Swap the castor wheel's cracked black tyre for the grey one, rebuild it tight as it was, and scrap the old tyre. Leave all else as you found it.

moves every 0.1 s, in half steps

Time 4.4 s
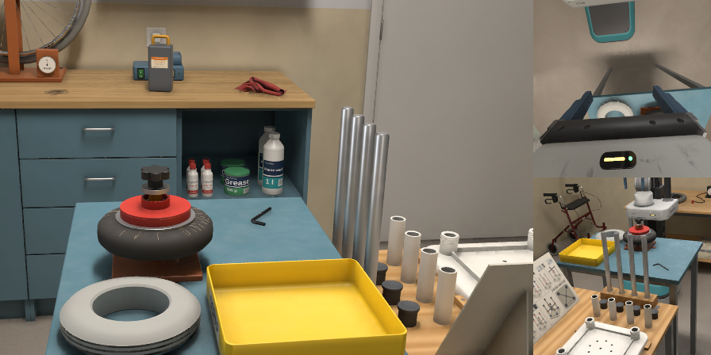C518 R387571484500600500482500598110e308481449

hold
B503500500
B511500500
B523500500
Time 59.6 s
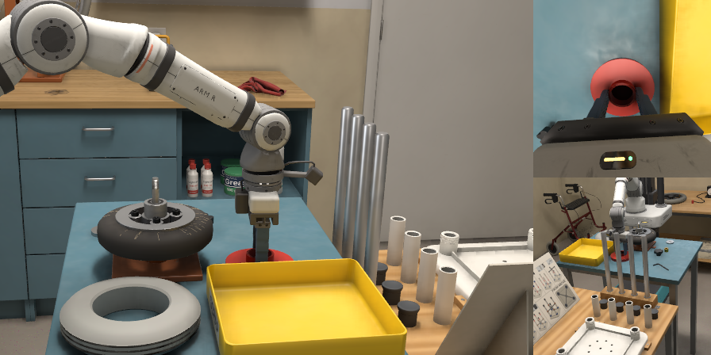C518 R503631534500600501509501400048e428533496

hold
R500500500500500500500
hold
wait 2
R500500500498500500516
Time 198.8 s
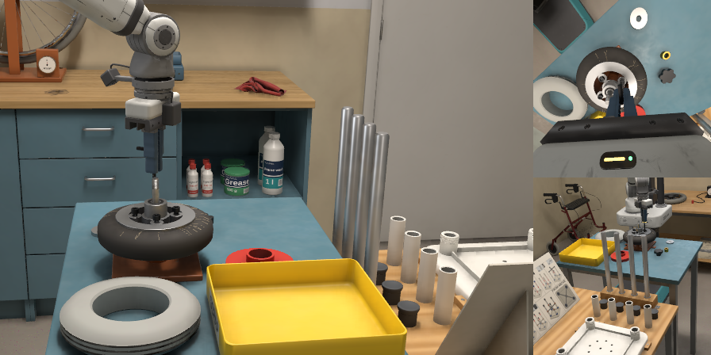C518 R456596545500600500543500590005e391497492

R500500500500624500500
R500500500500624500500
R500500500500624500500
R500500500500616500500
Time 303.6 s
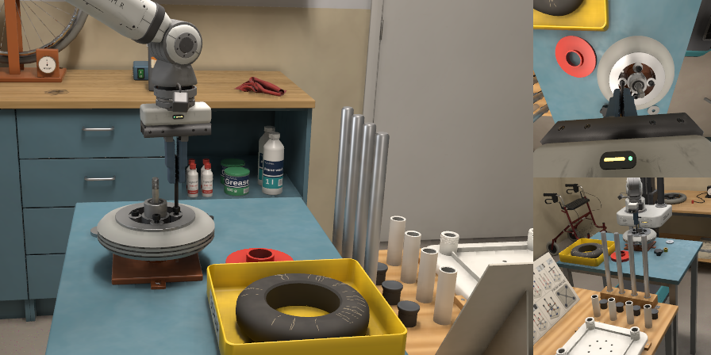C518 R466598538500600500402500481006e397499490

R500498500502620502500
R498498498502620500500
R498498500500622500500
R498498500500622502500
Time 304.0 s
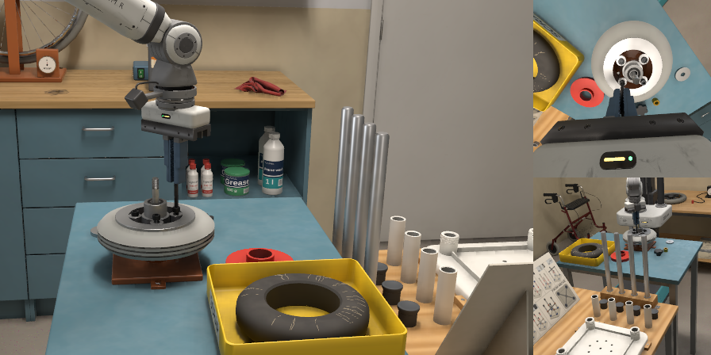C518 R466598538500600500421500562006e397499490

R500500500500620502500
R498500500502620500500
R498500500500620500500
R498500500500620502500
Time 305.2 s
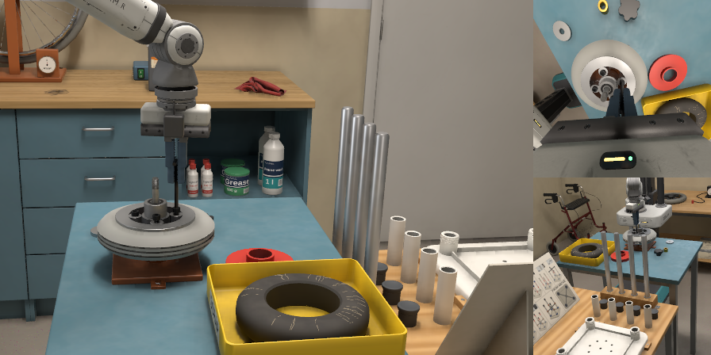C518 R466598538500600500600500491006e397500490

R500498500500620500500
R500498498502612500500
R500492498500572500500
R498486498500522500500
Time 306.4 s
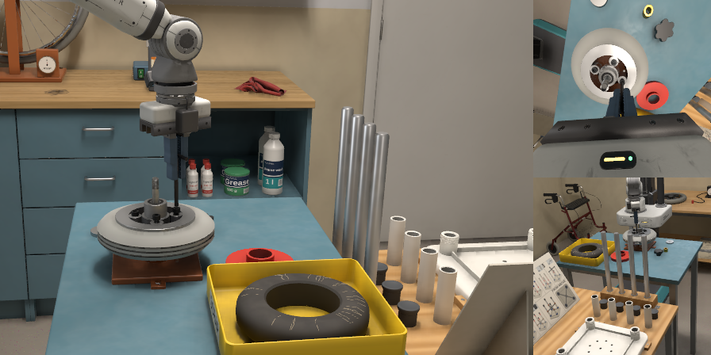C518 R466597538500600500570500571006e396499490

R500498500500376500500
R498500500500378500500
R498500500500378500500
R500500500498376500500
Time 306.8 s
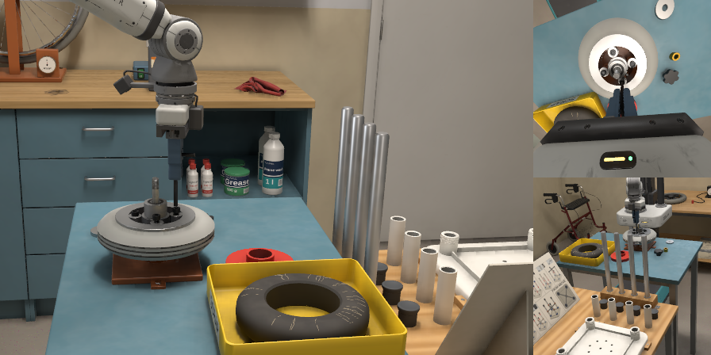C518 R466597538500600500501500600006e396499490

R500498500498376498500
R500500500500376498500
R500498500500376500500
R500500498500376500500
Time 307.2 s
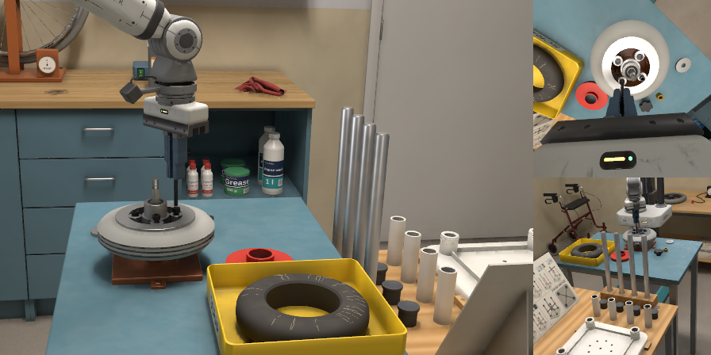C518 R466596538500600500417500556006e396499490

R500500500500376500500
R500500500500378500500
R500498500500378500500
R500500500500376498500
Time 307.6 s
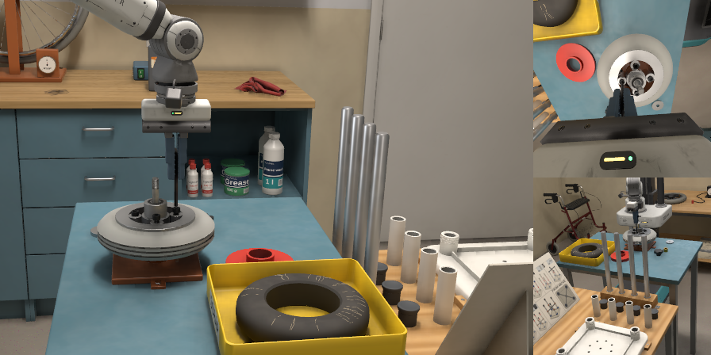C518 R466597538500600500404500472006e397499490

R500500500500376498500
R500500500500376498500
R500500500498376500500
R500500500498384500500
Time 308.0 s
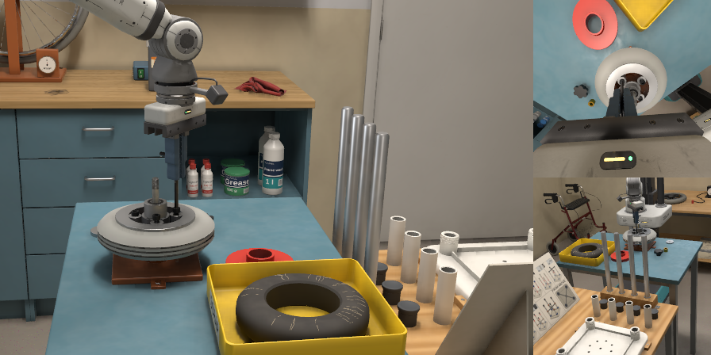C518 R466597538500600500451500413005e396499490

R500502500500426500500
R500504500500470500500
R500508498
R500510500
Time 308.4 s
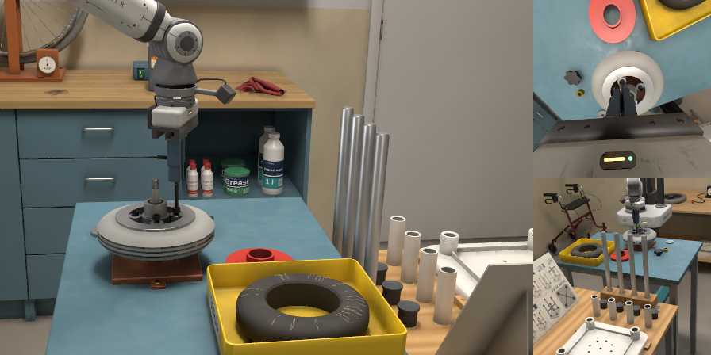C518 R466598538500600500482500402006e397499490

R500506498
hold
hold
R500502500
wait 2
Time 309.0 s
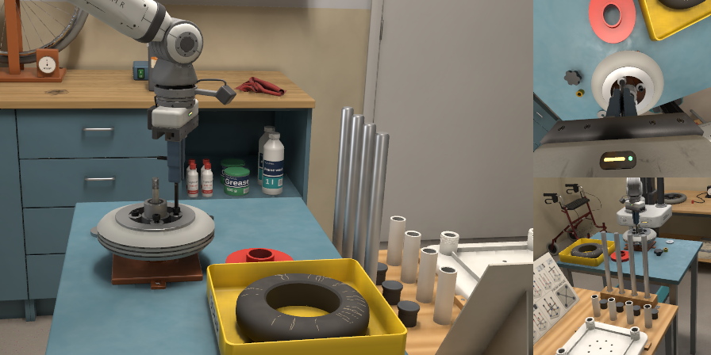C518 R466598538500600500482500402005e397499490

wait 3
R500504498
hold
hold
R500500500
R500494500
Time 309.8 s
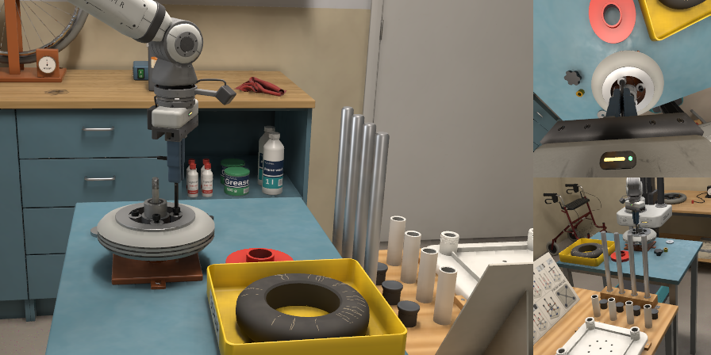C518 R466598538500600500482500402005e397499490

hold
hold
R498500498
R498504500
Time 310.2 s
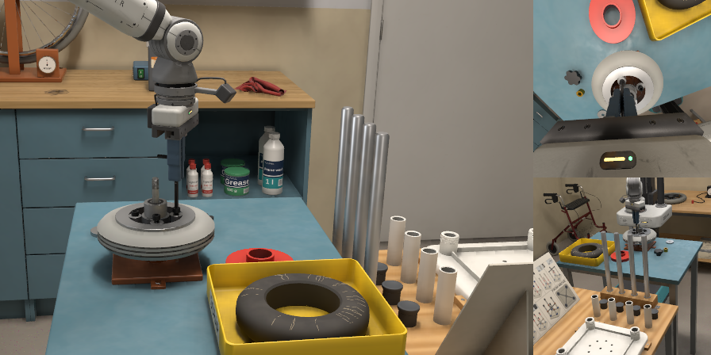C518 R466597538500600500482500402005e397499490

R500506500
R500508500
hold
hold
R500504498
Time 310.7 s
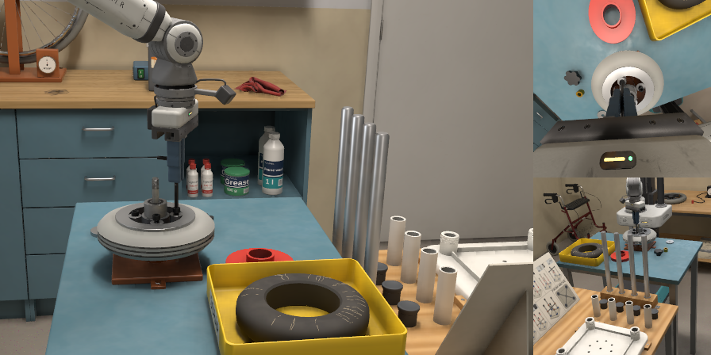C518 R466598538500600500482500402005e397499490

R498502498500504500500
R498500498500522500500
R500500500500544500500
R500502500500554502500
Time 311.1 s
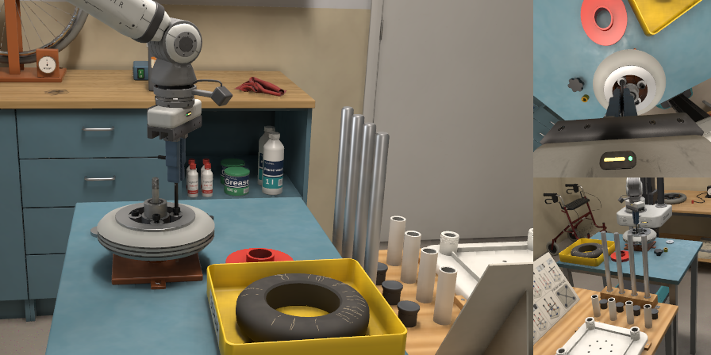C518 R466598538500600500462500407005e397499490

R500502500500556502500
R498502500500558500500
R498502500500558500500
R500502498500556500500
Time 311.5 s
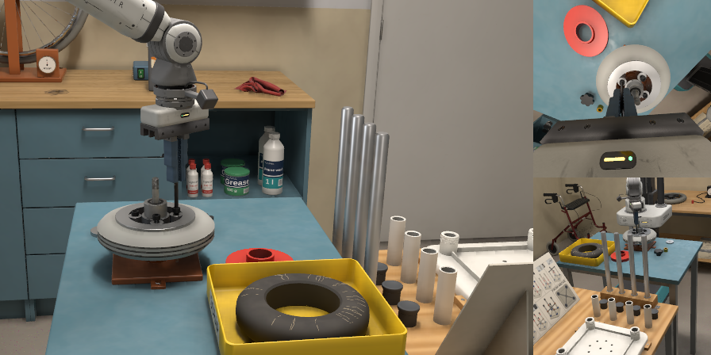C518 R466598538501600500429500430005e397499490

R500502498500556502500
R500502498500558502500
R498502500500558500500
R498502500500556500500
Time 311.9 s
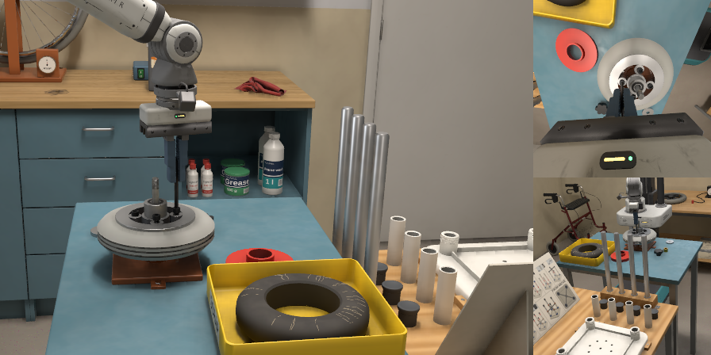C518 R466598538501600500407501464005e397499490

R498502500500554500500
R500502500500546502500
R500504498500534502500
R500504498500520502500
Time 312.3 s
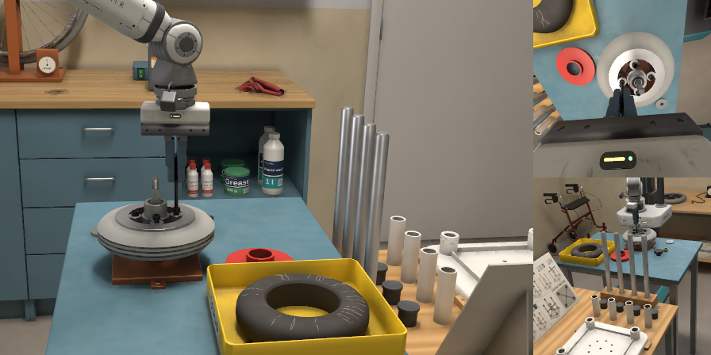C518 R466598538500600500400500492005e397499490

hold
hold
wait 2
R498502498498498500500
R498502498498496500500
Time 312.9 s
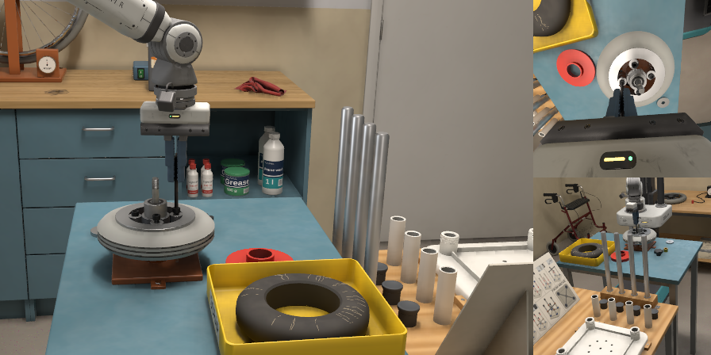C518 R466598538500600500400500494005e397499490

R498500498498480500500
R500502498498462500500
R500502498498450500500
R500502498498448500500
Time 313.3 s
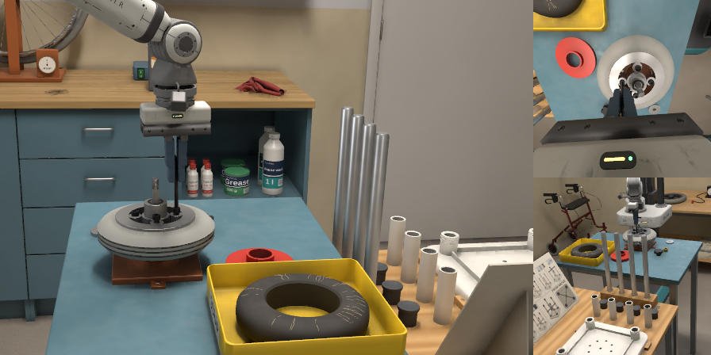C518 R466598538501600500405501468005e397499490

R500502498498450500500
R500502498498452500500
R500504498500458500500
R500504498500466500500
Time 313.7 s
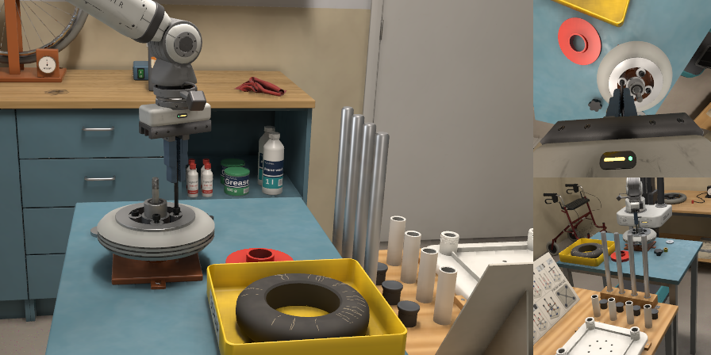C518 R466598538501600501419501441005e397499490

R500506498498480500500
R500506500
hold
R500506498500498502500
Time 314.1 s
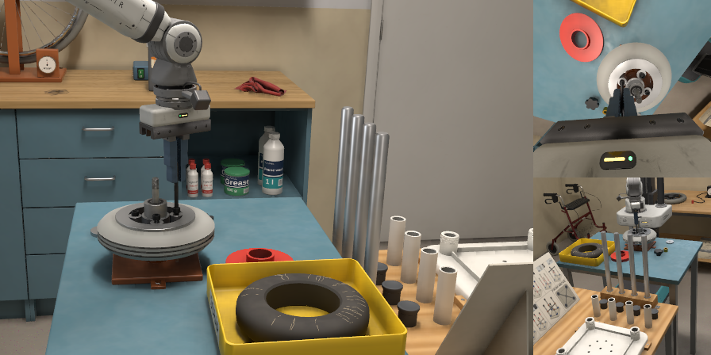C518 R466598538501600500423500437005e397499490

hold
hold
hold
R500502500
R500500500498502500500
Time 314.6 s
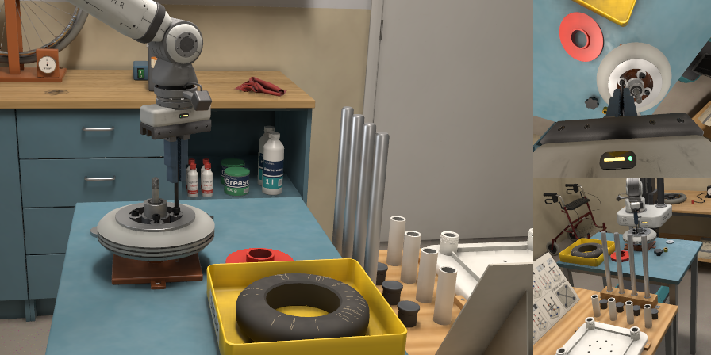C518 R466598538500600500423500436005e397499490

R500500500498522500500
R498500500500542500500
R500500498500554500500
R500500498500556500500
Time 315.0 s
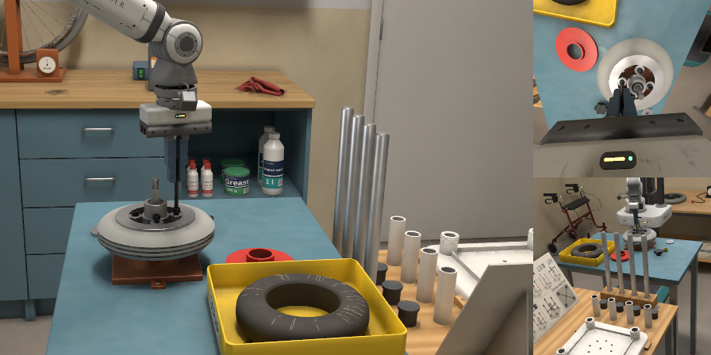C518 R466598538500600500407500462005e397499490

R500500500500558500500
R498500500500558500500
R498500500500556500500
R500500500500556500500
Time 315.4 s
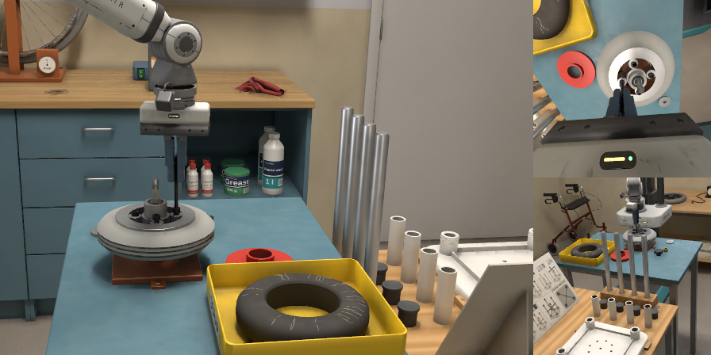C518 R466598538501600500400501502005e397499490

R500500500500556502500
R500500500500556502500
R498500498500556500500
R498500498500556500500
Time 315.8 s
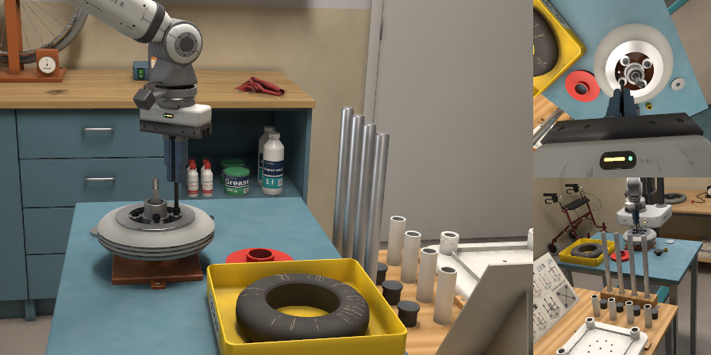C518 R466598538501600500409501541005e397499490

R498502498500546500500
R500504500500534502500
R500504500498518502500
hold
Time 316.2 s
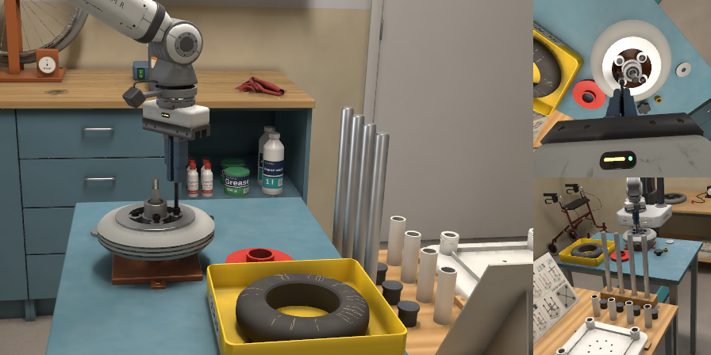C518 R466598538500600500419500559005e397499490

R498506500500500500500
hold
hold
hold
R498502500
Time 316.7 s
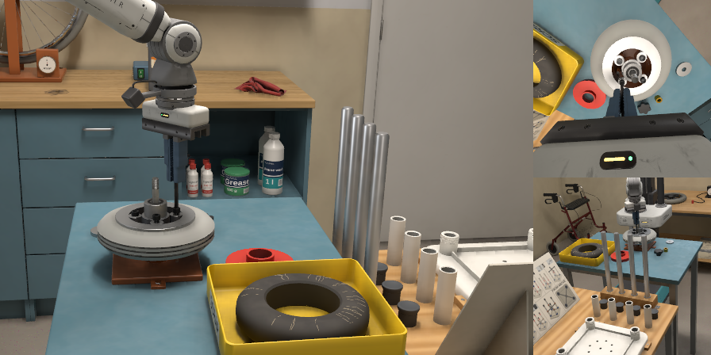C518 R466598538501600500420501559005e397499490

R498500500500496502500
R498500498500480502500
R498500498500462502500
R498500500498452500500
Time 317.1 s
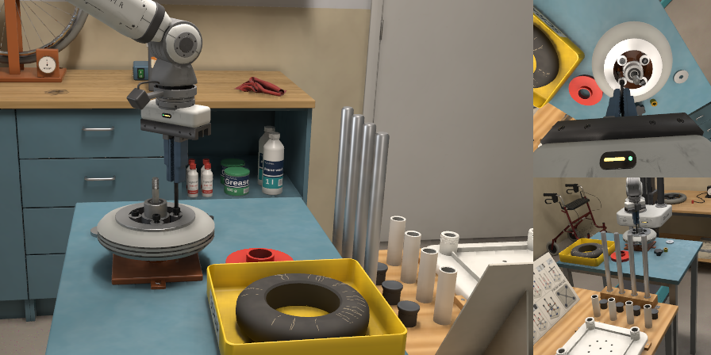C518 R466598538500600501411500545005e397499490

R498500500498450500500
R498500500498450502500
R500502498500452502500
R500502498500458502500
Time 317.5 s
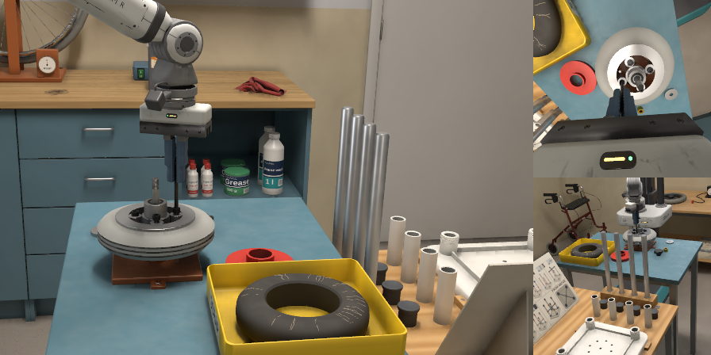C518 R466598538500600500401500516005e397499490

R498504498500468500500
R498506500498482500500
hold
R500506500
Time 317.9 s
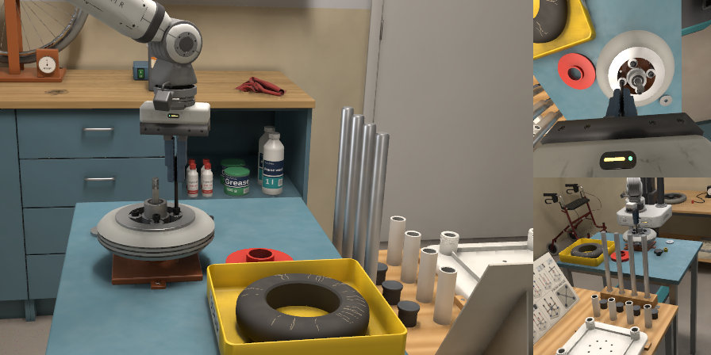C518 R466598538500600500400500501005e397499490

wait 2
R500504498
R500502498500502500500
R500502498500522500500
R500502498500544500500
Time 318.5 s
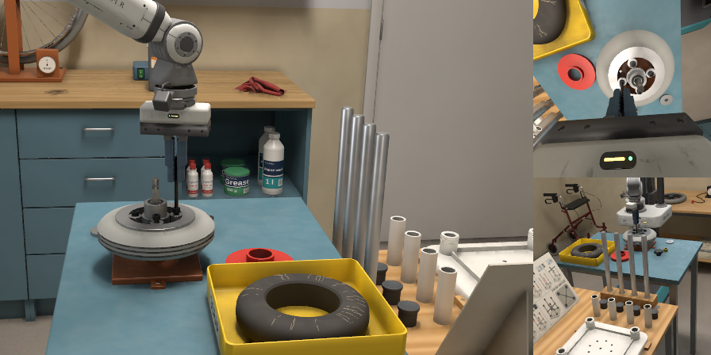C518 R466598538500600500400500506005e397499490

R500502500500556500500
R500502500500558500500
R500502500500558502500
R500502500500558502500
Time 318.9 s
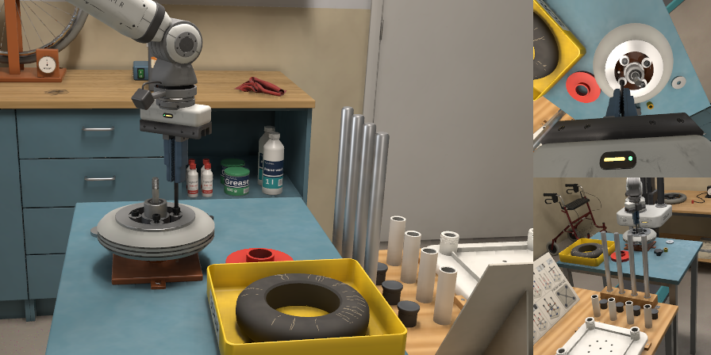C518 R466598538500600500410500544005e397499490

R500502500500558500500
R498502500500558500500
R498502498500558500500
R498502498500558502500
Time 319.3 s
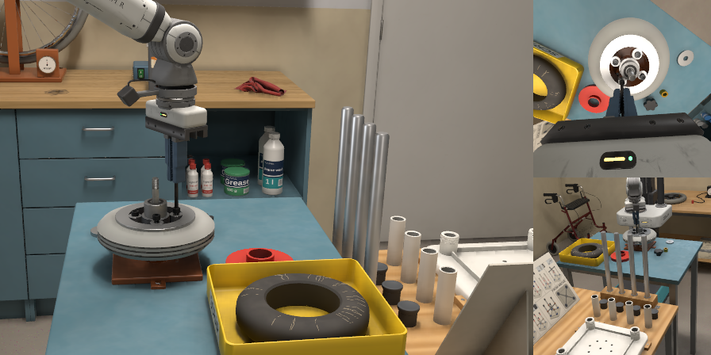C518 R466598538500600500435500576005e397499490

R498502500500558502500
R498502500500558502500
R498504500500548500500
R498504500500536500500
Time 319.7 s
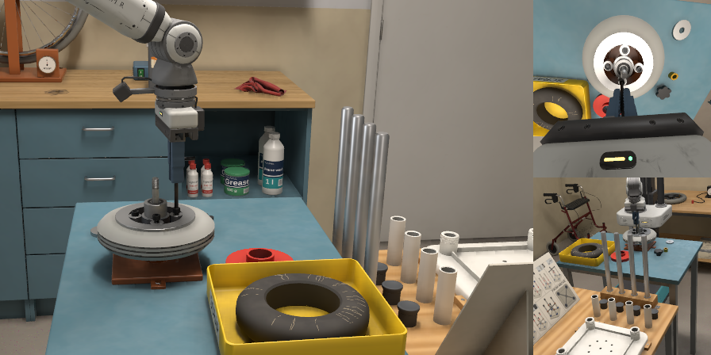C518 R466598538501600500468500595005e397499490

R500504500500520502500
R500506500
hold
hold
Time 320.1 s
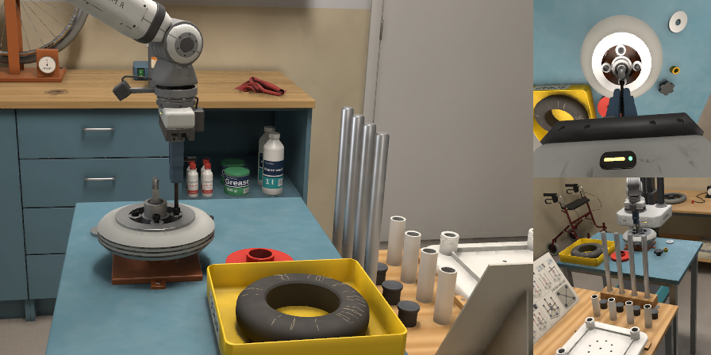C518 R466598538500600500476500597005e397499490

hold
R498502500
R498502500500498500500
R498500500500482500500
R498502500500462500500
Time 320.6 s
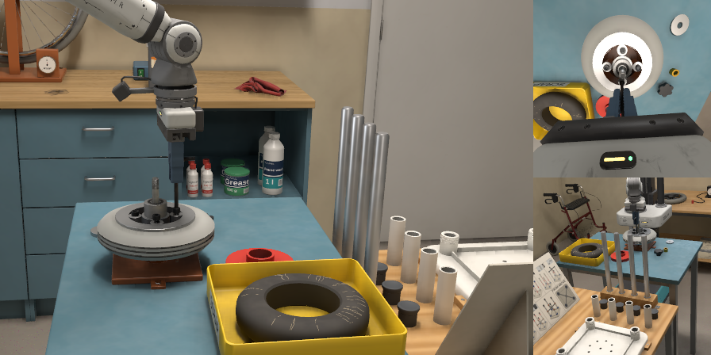C518 R466598538501600500468500595005e397499490

R500502500498452502500
R498502500498452502500
R498502500500452500500
R498502498500452500500
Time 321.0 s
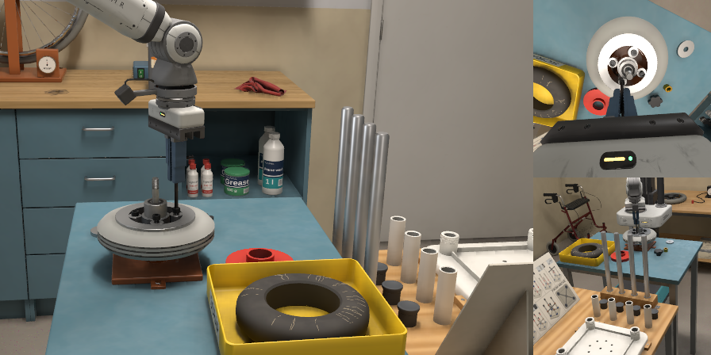C518 R466598538501600500438500578005e397499490

R500504498500458502500
R500504500498468502500
R500506500500482500500
R498506500500492500500
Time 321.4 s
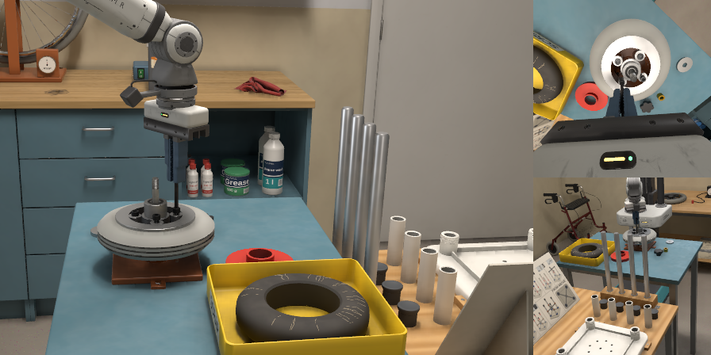C518 R466598538500600500424500565005e397499490

hold
R500506500
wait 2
R500504500
R500502500500504500500
R498500500500524500500
